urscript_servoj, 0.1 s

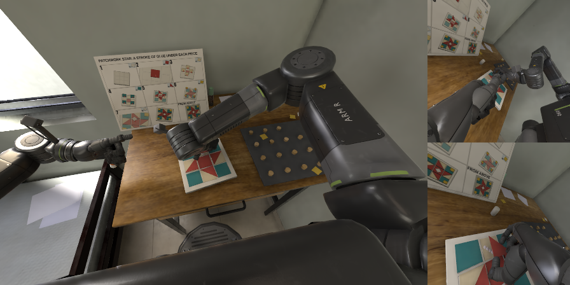R joints 98 10 -110 115 65 -97 144, 387 -24 1011, 3 4 -100, 81 -59 0, 17, tips 17 24 107, 17 69 108, 6 44 65, -10 42 58, -22 41 53. L joints 38 71 -47 104 149 -71 5, 310 202 1119, -71 -69 -16, -71 68 20, 0, tips 54 -100 78, 23 -47 56, 6 -37 54, -12 -35 50, -28 -38 61. Torso joints 390. Base. Head -10 52. Camera 66 -11 1475, 60 -11 -79, -17 -98 0
servoj([1.7179, 0.1802, -1.9267, 2.0127, 1.1263, -1.6992, 2.5113]) # right
rq_move(209) # right
set_thumb([0.017, 0.024, 0.107]) # right
set_index([0.017, 0.069, 0.108]) # right
set_middle([0.006, 0.044, 0.065]) # right
set_ring([-0.010, 0.042, 0.058]) # right
set_little([-0.022, 0.041, 0.053]) # right
servoj([0.6573, 1.2375, -0.8144, 1.8075, 2.6039, -1.2414, 0.0901]) # left
rq_move(255) # left
set_thumb([0.054, -0.100, 0.078]) # left
set_index([0.023, -0.047, 0.056]) # left
set_middle([0.006, -0.037, 0.054]) # left
set_ring([-0.012, -0.035, 0.050]) # left
set_little([-0.028, -0.038, 0.061]) # left
set_torso([0.390])
set_base([0.000, 0.000, 0.0000])
set_head([-0.1758, 0.9078])

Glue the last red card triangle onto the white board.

servoj([1.7133, 0.1742, -1.9342, 2.0178, 1.1014, -1.6863, 2.5080]) # right
rq_move(248) # right
set_thumb([0.017, 0.027, 0.105]) # right
set_index([0.018, 0.064, 0.106]) # right
set_little([-0.021, 0.041, 0.052]) # right
set_index([0.023, -0.049, 0.055]) # left
set_middle([0.005, -0.041, 0.054]) # left
set_ring([-0.013, -0.037, 0.047]) # left
set_little([-0.029, -0.040, 0.060]) # left
set_head([-0.1742, 0.9053])
